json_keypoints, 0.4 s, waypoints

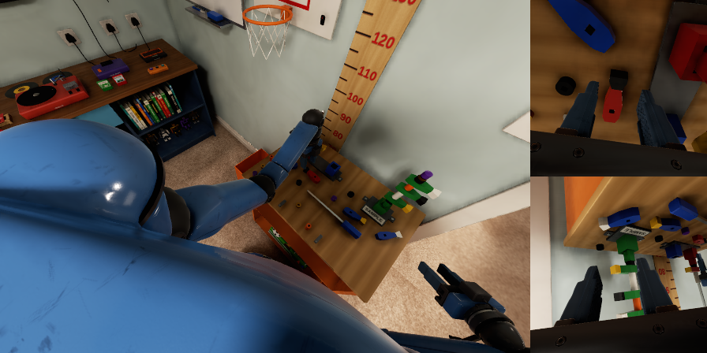R 353 -365 878, 71 29 -64, -38 93 0, 42. L 613 88 783, -7 -16 -98, 90 -44 0, 46. Base. Camera 91 32 1443, 47 25 -85, 47 -88 0
{"right": {"points": [267.5, -399.4, 955.1, 364.6, -393.6, 878.3, 341.4, -336.1, 878.2]}, "left": {"points": [622.3, 107.1, 900.6, 643.2, 73.4, 782.6, 583.6, 102.6, 782.4]}, "base": [0.0, 0.0, 0.000]}

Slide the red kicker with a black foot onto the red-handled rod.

{"right": {"points": [267.7, -399.3, 955.1, 364.7, -393.5, 878.3, 341.5, -336.0, 878.3]}, "left": {"points": [620.9, 105.1, 854.8, 641.9, 71.4, 736.8, 582.2, 100.5, 736.5]}}
